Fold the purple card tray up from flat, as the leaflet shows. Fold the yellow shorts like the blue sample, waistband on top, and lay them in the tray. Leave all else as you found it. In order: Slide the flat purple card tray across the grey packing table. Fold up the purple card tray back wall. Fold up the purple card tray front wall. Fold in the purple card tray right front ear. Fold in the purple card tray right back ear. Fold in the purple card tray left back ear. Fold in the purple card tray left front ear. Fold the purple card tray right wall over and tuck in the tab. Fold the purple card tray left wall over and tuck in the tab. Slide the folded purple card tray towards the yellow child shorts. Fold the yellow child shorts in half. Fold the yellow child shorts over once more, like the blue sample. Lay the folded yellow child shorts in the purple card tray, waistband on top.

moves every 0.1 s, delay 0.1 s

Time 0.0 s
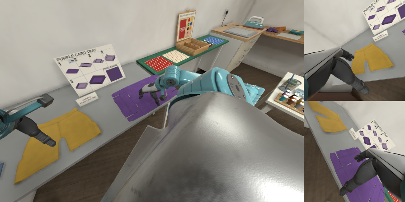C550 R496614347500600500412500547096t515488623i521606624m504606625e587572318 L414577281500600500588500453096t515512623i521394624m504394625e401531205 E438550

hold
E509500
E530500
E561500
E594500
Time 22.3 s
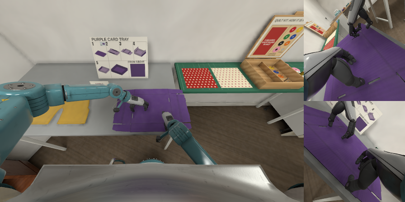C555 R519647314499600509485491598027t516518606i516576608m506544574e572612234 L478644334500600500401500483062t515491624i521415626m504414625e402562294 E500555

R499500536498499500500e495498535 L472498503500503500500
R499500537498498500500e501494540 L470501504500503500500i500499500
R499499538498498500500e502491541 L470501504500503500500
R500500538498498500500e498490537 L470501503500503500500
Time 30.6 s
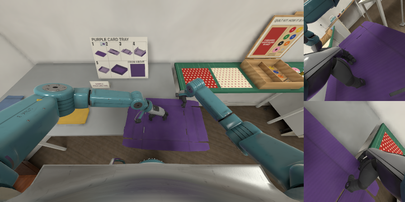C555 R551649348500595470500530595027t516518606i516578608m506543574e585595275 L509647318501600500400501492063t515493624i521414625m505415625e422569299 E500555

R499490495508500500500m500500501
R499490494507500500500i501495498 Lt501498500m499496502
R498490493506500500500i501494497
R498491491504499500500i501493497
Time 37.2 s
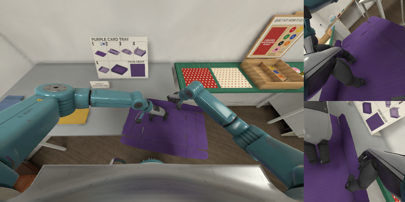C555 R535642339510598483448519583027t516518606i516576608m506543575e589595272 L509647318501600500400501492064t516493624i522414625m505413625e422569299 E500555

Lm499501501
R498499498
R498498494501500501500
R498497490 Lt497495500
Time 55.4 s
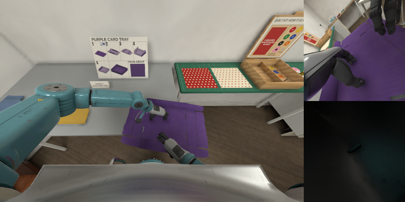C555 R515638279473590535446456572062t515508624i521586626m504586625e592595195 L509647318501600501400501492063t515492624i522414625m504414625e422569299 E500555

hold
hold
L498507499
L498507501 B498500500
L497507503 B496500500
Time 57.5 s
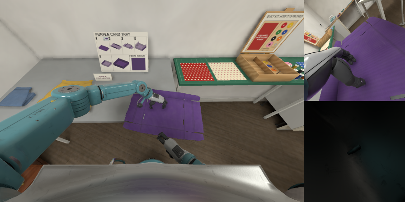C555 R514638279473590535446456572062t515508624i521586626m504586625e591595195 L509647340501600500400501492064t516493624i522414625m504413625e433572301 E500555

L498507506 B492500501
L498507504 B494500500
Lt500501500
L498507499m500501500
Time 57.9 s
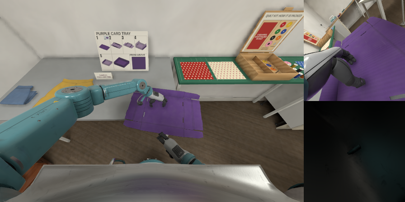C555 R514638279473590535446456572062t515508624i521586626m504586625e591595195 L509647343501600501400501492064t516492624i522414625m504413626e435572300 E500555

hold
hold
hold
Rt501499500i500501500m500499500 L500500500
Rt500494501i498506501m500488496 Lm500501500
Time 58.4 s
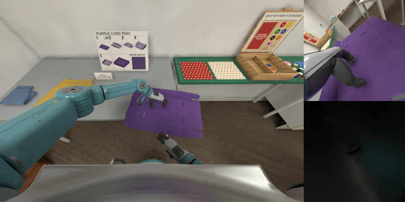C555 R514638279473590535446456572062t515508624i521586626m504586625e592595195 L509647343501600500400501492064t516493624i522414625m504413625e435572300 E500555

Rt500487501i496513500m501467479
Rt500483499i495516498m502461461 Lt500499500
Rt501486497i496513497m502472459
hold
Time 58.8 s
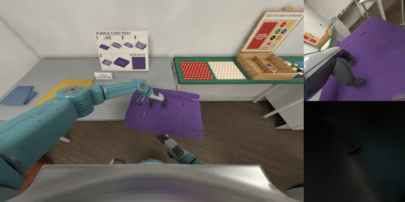C555 R514638279473590535446456572066t515494625i517601625m505549596e592595195 L509647343501600500400501492064t516493624i522414625m504414625e435572300 E500555

Rt500496499i499503499
Rm500499494 Lt499499500
Rm500500495
hold
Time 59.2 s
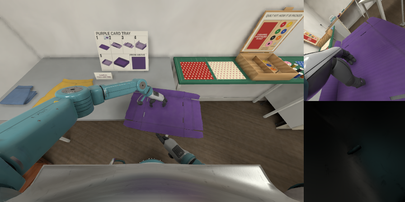C555 R514638279473590535446456572071t515488623i515606624m506543577e592595195 L509647343501600500400501492063t515493624i522414625m504414625e435572300 E500555

hold
hold
Re507500507
Re515501515
Re518501520
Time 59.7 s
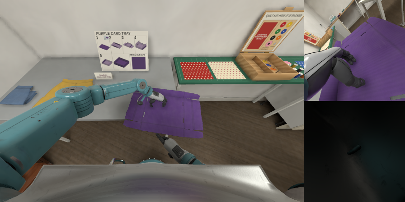C555 R514638279473590535446456572071t515488623i515606624m506543574e593595196 L509647343501600500400501492063t515492624i522414625m504414625e435572300 E500555

Re518500522
Re518499523
R499501501500501500500t500504501i500490502e513501520
R498504505500504500500t500509501i499484501e499505509
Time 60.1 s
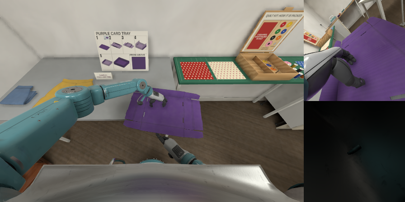C555 R514638279473590535447456572071t515488623i515605624m506543574e601595206 L509647343501600500400501492063t515492624i522414625m504414625e435572300 E500555

R497506508499506500500t500511501i500484497e488508499
R496507509499507500500t500512500i500488491
R496507510499507499500t500511495i501489484
R496507509499507499500t500512488i501490486 Lt501500500
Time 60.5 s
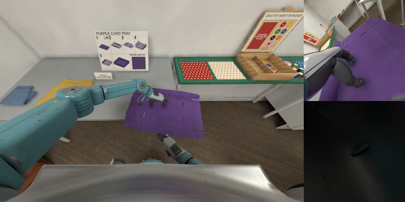C555 R513640282476590537452456576050t515500624i515586621m506543574e597598206 L509647343501600500400501492063t515492624i522414625m504414625e435572300 E500555

R496507509500507500500t501512483i500497492
R495507509500507500500t501509486i500497497
R495507510499507500500t499503500i500496499
R496507510499507499500t499497502i500500499
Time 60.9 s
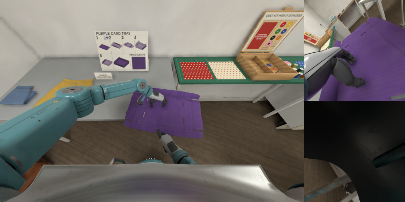C555 R512643286480590538460457581030t516515609i516578608m506543574e588601203 L509647343501600500400501492063t515492624i522414625m504414625e435572300 E500555

R496507510500507499500t499500499i500499500
R496506509500507500500t501507495i501495499m500500498
R496507509499507500500t500502496i500499500m499500500
R496507510499507499500t500501500i500498500m499500500e483506503
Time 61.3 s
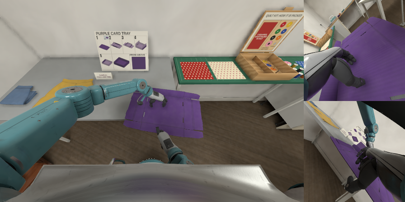C555 R510646290485591539468458585027t516517608i516575607m506543574e580604202 L509647343501600500400501492063t515492624i522414625m504415625e435572300 E500555

R496507510500507499500t500499499i499503501m500500501e486506506
R496507510500507500500e486506507
R497506509499506500500i500502500e489505507 Lt499500500
R498505507e496504509
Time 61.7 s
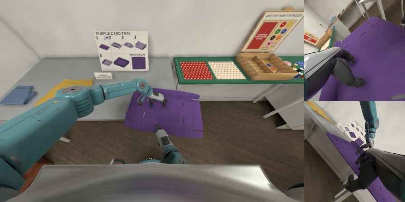C555 R509649294490591540477459588026t516518607i516575608m506543574e573607204 L509647343501600500400501492063t515492624i522414625m504415625e435572300 E500555

R499504506500501500500e501503510
R499504506e501503508
R500503506
R500503506
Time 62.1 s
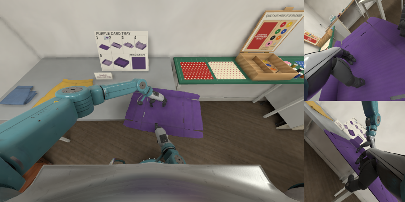C555 R508652297491591540480459589026t516518606i516576607m506543574e572608208 L509647343501600500400501492063t515492624i522414625m504415625e435572300 E500555

R500504506
R499504506 Lt501500500
R499503507
R501501508
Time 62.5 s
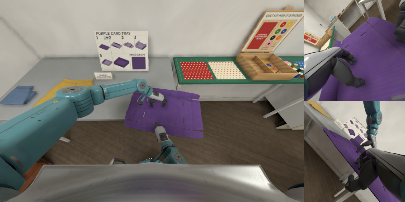C555 R508653300491591540480459589026t516518606i516576607m506543574e571609210 L509647343501600500400501492063t515492624i522414625m504415625e435572300 E500555

R502500509
R502500510
R501500510
R501499510
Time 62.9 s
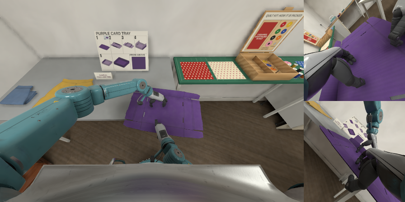C555 R508653303491591539480459589026t516518606i516576607m506543574e571610213 L509647343501600500400501492063t515492624i522414625m504415625e435572300 E500555

R501499509
R501500505
hold
Lm500499500
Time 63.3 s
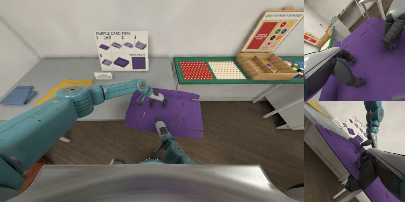C555 R509653307491591539480460589026t516518606i516576607m506543574e571611216 L509647343501600500400501492063t515492624i522414625m504415625e435572300 E500555

hold
R500499500
R500497500
R500496500499500500500
R500495500
R500494500498500499500 Lt499500500
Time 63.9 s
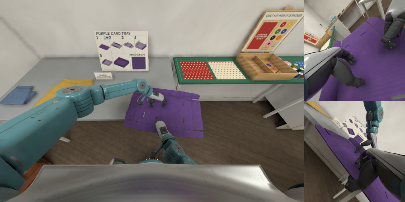C555 R509652307491592539480460589027t516518606i516576607m506543574e571611216 L509647343501600500400501492063t515492624i522414625m504414625e435572300 E500555

R500493501497500499500
R500492502497500499500
R500491502497500500500
R500491503497500500500
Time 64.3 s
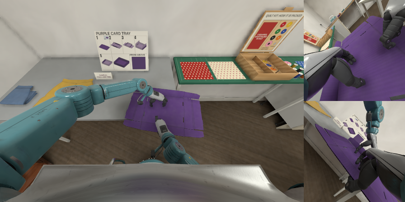C555 R509650307492593536479463591027t516517607i516576607m506543574e572611218 L510646343501600500400501492064t515493624i522414625m504414625e435572300 E500555

R500491505496500499500 L499504500
R500491506496500499500t500502499
R500491507496500499500 Lt500499501
R501491508496500499500
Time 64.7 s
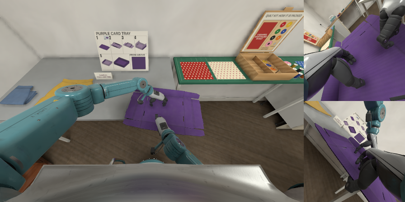C555 R509647308493595531479468592028t516516607i516576607m506543574e572611221 L510645343500600500400500492064t514493624i522414625m504414625e436571300 E500555

R501491509496500499500 Lt502498501
R501491510497500499500t499503498
R500491511497500500500 Lt505497501
R500492512497500500500t499504497 Lt507497501i500500501
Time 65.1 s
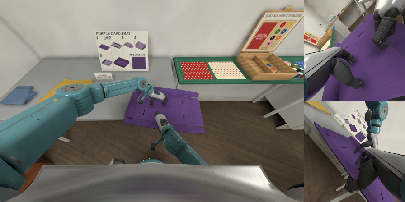C555 R510644311494596526478473594028t517516607i516576607m506543574e571612226 L510645344499600501400500492065t510494624i521414625m504414625e436571301 E500555

R501493512497500500500t498504497 Lt509496501
R501494512497501499500 Lt510496500i500500501
R501494512498501499500t498504497 Lt511496500
R501496510e500500513 Lt512496500i500501500
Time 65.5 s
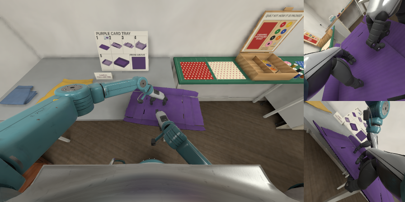C555 R510643314495597523478477595027t517517607i516576607m506543574e570613229 L510644344500600501400500492064t509493624i521413626m504414625e436571301 E500555

R501496509499500500500 Lt512496500
hold
R500497503t498503498 Lt511497501
R499498500501500500500
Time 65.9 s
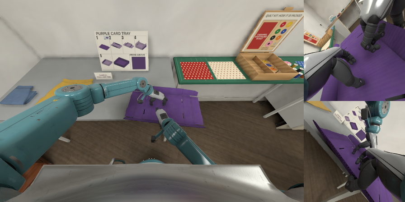C555 R510642315495598521478478595026t516518606i516576607m506543574e571613232 L509645344500600501400500492063t514492624i521413626m504414625e436571300 E500555

R499499496502500501500 Li501502500
R499500493502500501500t499502498 Lt509498500
R498501491503501501500
R498502491503501501500 Lt506499500i500500499
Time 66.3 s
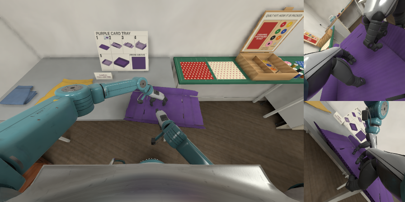C555 R510643313494597523478476595025t515520606i516576607m506543574e571612229 L510645344500600501400500492062t518491625i521415626m504414625e436571300 E500555

R498504492503500501500t500500498 Li500499500
R499505493 Lt503499500
R499505494502500500500t500499499 Lt501499500
R500503495502500500500 Lt500499500
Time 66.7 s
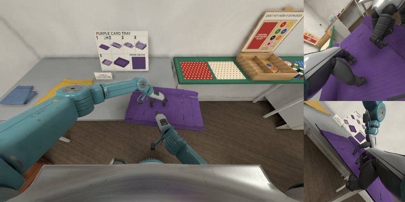C555 R509644310493596528479471593024t515520605i516576607m506543574e572612224 L509646343500600500400500492063t521492624i521414625m504414625e436572300 E500555

Rt500498500 Lt499499500
Lt498500500
R500500500t501498500 Lt497500500
Lt497500500
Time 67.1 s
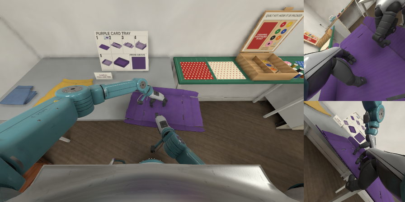C555 R509645309493595530479469593025t516519606i516576607m506543574e572612222 L509646343500600500400500492062t520491624i521414626m504414625e436572300 E500555

R500501500 Lt496500500
R501503500500500500500 L499503500t496500500
R501505500501500500500t501499499 L499504500t496500500
R502507500 L500505500
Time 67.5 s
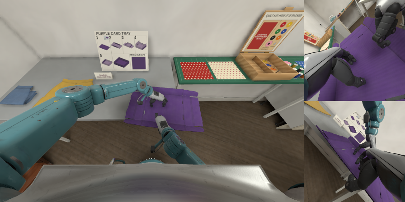C555 R509646309493595530479469593026t517518606i516576607m506543574e572612222 L509647343501600500400501492062t517491624i521414626m504414625e436572300 E500555

R502507500 L500505500t497501500m500501500
R502506500501499500500 L499507500
R505506500501500500500 L499508500
R511505500500503500500t500499500 L498509500
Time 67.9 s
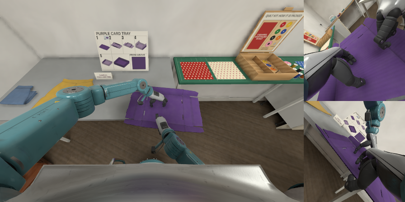C555 R510649309493594532478467592026t518518606i516576607m506543574e573611221 L510647343501600500400501491063t516493624i522414626m504415625e436573300 E500555

R517503500500506500500t499499500
R519502500500507500500 Lt496499501i499499500m500499501
R519502499500507500500t499500500
R520501500501508500500t499500500 Lm500498501
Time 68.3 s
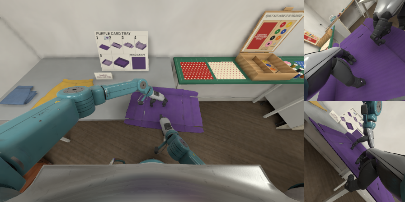C555 R517650309495594532486467593027t517518606i516576607m506543574e574610217 L510647343501600500400501491063t516493625i521414626m504415625e437573300 E500555

R520502500501508500500
R519502500500507500500e505497493 Lt496498499
R516501500500506500500 Lt495498499m499497500
R510498502499503500500
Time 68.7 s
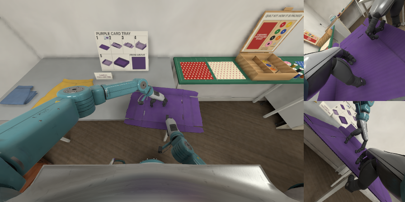C555 R525650308498594534495466594027t516518606i516576607m506543574e575609214 L510647343500600500400500491063t516493625i521414626m504415625e437572300 E500555

R503495502498501500500 Li501500500
R500493504497500499500 Lm500497501
R499494504497500500500 Li501501500
R500493505497500500500
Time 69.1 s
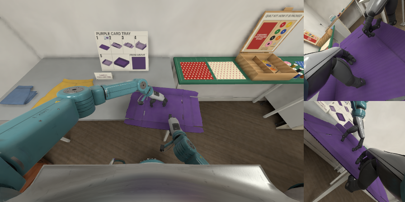C555 R527649309499595531498469595027t516517606i516576607m506543574e576609215 L510647343500600500400500491064t516493624i521414625m504414625e437573300 E500555

R501492506497500500500t500501500
R500492507497500500500 Lt495498500
R500493508497500500500
R500493509496500500500t500502499 Lt494497500m500497501
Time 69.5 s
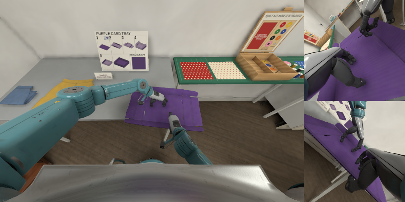C555 R527646310499596527498473596028t516517607i516576607m506543574e576610218 L510647343501600500400501491064t516493624i521414625m504414625e436573300 E500555

R501493509496500500500
R500492509497500500500
R500493510497500500500t500503498
R500493511497500500500 L498510498t497498500
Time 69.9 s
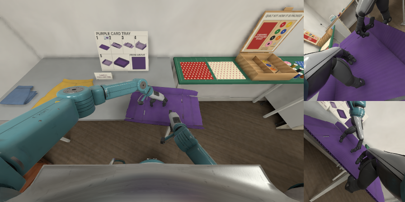C555 R528644313500597523498477597028t516516608i516576607m506543574e576611222 L510647344501600500400501491063t514492624i521414625m503413625e436573300 E500555

R501494511496500500500t501503497
R500495512t501503497 Lt499498500m501499501
R500497512497501500500 Lt500498500
R500497512496501500500t500503497
